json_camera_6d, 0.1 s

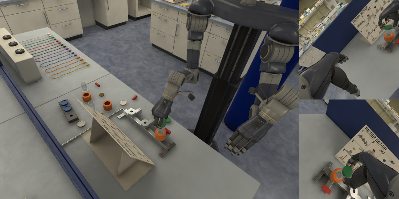R 63 121 926, -5 73 68, -58 54 -61, 34, tips 16 21 124, 24 71 125, 5 71 125, -10 43 56, -22 42 51. L 355 168 727, -4 73 68, 88 -30 38, 96, tips 15 12 123, 21 -106 124, 4 -106 125, -13 -107 122, -28 -104 102. Base. Camera 895, 4 -73 -68
{"right": {"position": [0.063, 0.121, 0.926], "rotation": [0.812, 0.427, -0.398, -0.581, 0.536, -0.612], "gripper": 0.034, "thumb": [0.016, 0.021, 0.124], "index": [0.024, 0.071, 0.125], "middle": [0.005, 0.071, 0.125], "ring": [-0.010, 0.043, 0.056], "little": [-0.022, 0.042, 0.051]}, "left": {"position": [0.355, 0.168, 0.727], "rotation": [-0.480, -0.615, 0.625, 0.876, -0.301, 0.376], "gripper": 0.096, "thumb": [0.015, 0.012, 0.123], "index": [0.021, -0.106, 0.124], "middle": [0.004, -0.106, 0.125], "ring": [-0.013, -0.107, 0.122], "little": [-0.028, -0.104, 0.102]}, "base": [0.000, 0.000, 0.000]}

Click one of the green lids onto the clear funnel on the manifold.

{"right": {"position": [0.063, 0.121, 0.927], "rotation": [0.812, 0.427, -0.397, -0.581, 0.537, -0.612], "gripper": 0.038, "thumb": [0.015, 0.019, 0.124], "index": [0.024, 0.073, 0.125], "middle": [0.005, 0.073, 0.125], "ring": [-0.010, 0.043, 0.056], "little": [-0.022, 0.042, 0.051]}, "left": {"position": [0.354, 0.168, 0.727], "rotation": [-0.480, -0.615, 0.626, 0.876, -0.301, 0.376], "gripper": 0.096, "thumb": [0.015, 0.012, 0.123], "index": [0.021, -0.106, 0.124], "middle": [0.004, -0.106, 0.125], "ring": [-0.013, -0.107, 0.122], "little": [-0.028, -0.104, 0.102]}, "base": [0.000, 0.000, 0.000]}
